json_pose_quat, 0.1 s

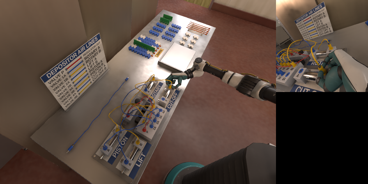R 468 -482 900, 26 85 -46, 96 -27 5, 2, tips 20 35 107, 18 60 109, 6 45 62, -11 43 56, -22 42 51. Base. Camera 566 177 1688, 10 -58 -81, -96 -26 7
{"arm": {"position": [0.468, -0.482, 0.900], "rotation": [0.297, -0.671, -0.529, -0.426], "gripper": 0.002, "thumb": [0.020, 0.035, 0.107], "index": [0.018, 0.060, 0.109], "middle": [0.006, 0.045, 0.062], "ring": [-0.011, 0.043, 0.056], "little": [-0.022, 0.042, 0.051]}, "base": [0.000, 0.000, 0.000]}

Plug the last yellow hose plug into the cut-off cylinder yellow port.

{"arm": {"position": [0.468, -0.482, 0.899], "rotation": [0.297, -0.672, -0.529, -0.425], "gripper": 0.009, "thumb": [0.019, 0.030, 0.107], "index": [0.018, 0.065, 0.108], "middle": [0.006, 0.045, 0.064], "ring": [-0.011, 0.043, 0.057], "little": [-0.022, 0.041, 0.051]}}
